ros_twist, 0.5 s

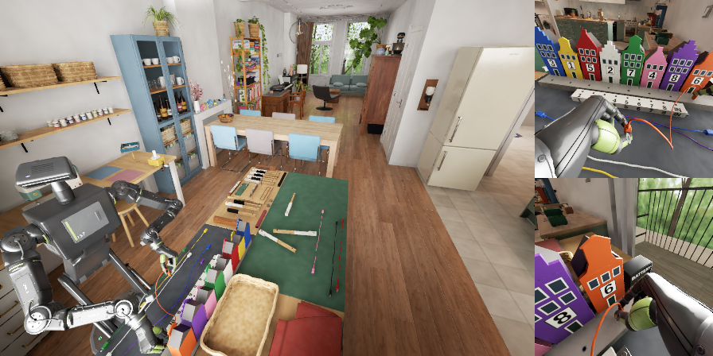R 695 -149 68, 44 42 -79, 66 -75 -3, 0, tips 16 36 125, 17 55 126, 6 44 68, -9 40 60, -20 40 55. L 468 78 95, 33 -54 -78, -85 -53 1, 1, tips 15 -37 124, 16 -60 126, 7 -45 63, -10 -43 56, -22 -42 50. Base. Camera 1247 -374 1077, -37 78 -51, 91 42 -2

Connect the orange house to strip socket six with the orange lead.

right_twist: {linear: {x: -0.004, y: -0.003, z: -0.014}, angular: {x: 0.00, y: 0.00, z: 0.00}}
right_gripper: {position: 0.000}
right_thumb: {thumb_x: 0.000, thumb_y: 0.000, thumb_z: 0.000}
right_index: {index_x: 0.000, index_y: 0.000, index_z: 0.000}
right_middle: {middle_x: 0.000, middle_y: 0.000, middle_z: 0.003}
right_ring: {ring_x: -0.001, ring_y: 0.002, ring_z: 0.003}
right_little: {little_x: -0.002, little_y: 0.003, little_z: 0.000}
left_twist: {linear: {x: 0.000, y: 0.000, z: 0.000}, angular: {x: 0.00, y: 0.00, z: 0.00}}
left_gripper: {position: 0.000}
left_thumb: {thumb_x: 0.000, thumb_y: 0.000, thumb_z: 0.000}
left_index: {index_x: 0.000, index_y: 0.000, index_z: 0.000}
left_middle: {middle_x: 0.000, middle_y: 0.000, middle_z: 0.000}
left_ring: {ring_x: 0.000, ring_y: 0.000, ring_z: 0.000}
left_little: {little_x: 0.000, little_y: 0.000, little_z: 0.000}
cmd_vel: {linear: {x: 0.000, y: 0.000}, angular: {z: 0.000}}
